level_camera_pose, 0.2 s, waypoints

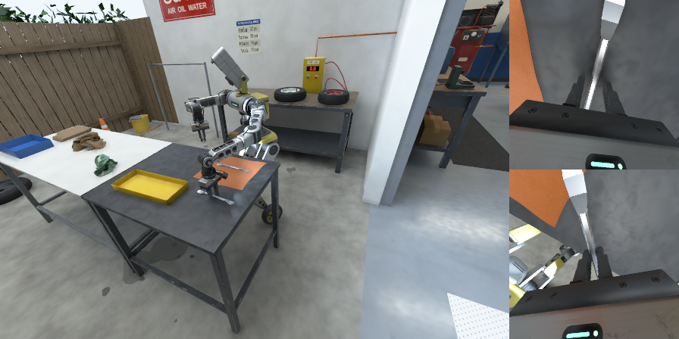R -392 580 1319, 0 100 0, -93 0 -36, 12. L -259 684 844, 0 100 0, -50 0 -87, 34. Base. Camera 701, -4 54 84, 100 7 0
R402645580500600500407500464012 L435671461500600500450500413034 B500500500

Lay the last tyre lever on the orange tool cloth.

R402645580500600500407500464000 L435672461500600500450500413034
